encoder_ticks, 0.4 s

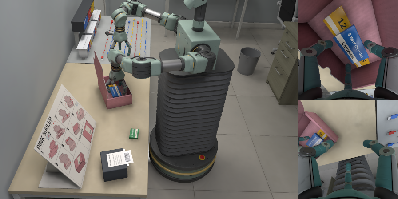R joints 102 37 -86 108 -119 121 2, 461 -159 194, 0 0 -100, -87 -49 0, 84, tips 0 -50 147, 43 25 147, -43 25 147. L joints 96 14 -107 90 -110 89 57, 508 28 41, 0 0 -100, 99 16 0, 87, tips 0 52 146, 44 -26 146, -44 -26 147. Torso joints 295. Base. Camera 620 1412 1105, -17 -75 -64, -98 20 3
3214,2466,1070,3273,700,3422,2065,84,0,-50,147,43,25,147,-43,25,147,3143,2211,832,3071,796,3058,2698,87,0,52,146,44,-26,146,-44,-26,147,295,0,0,2048

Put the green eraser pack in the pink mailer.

3214,2465,1070,3273,700,3423,2066,84,0,-50,147,43,26,147,-44,26,146,3238,2307,853,3145,836,3134,2742,87,0,53,146,44,-26,146,-45,-26,147,295,0,0,2048
